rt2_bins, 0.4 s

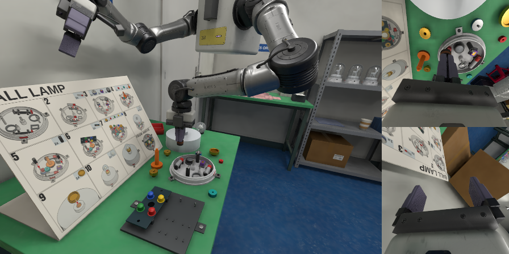R 661 185 403, 35 55 -76, -24 83 50, 94. L 363 242 103, 0 0 -100, -73 68 0, 2. Base. Camera 655 778 380, -49 -79 -36, -86 51 7

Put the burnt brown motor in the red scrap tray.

0 128 128 128 128 128 128 0 129 57 129 128 128 128 254 128 128 128
